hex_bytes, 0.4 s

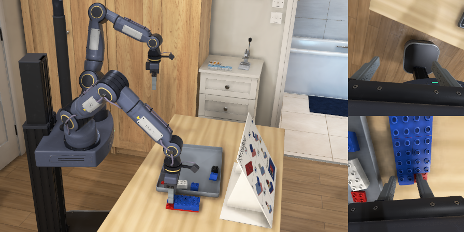R 15 950 1311, 0 100 0, -14 0 -99, 42. L -84 729 1984, 0 100 0, 2 0 -100, 110. Camera 1798, 1 42 91, 100 -2 0

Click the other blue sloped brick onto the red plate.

8437A26C88027FC81D9D77FC8037FE800800800000
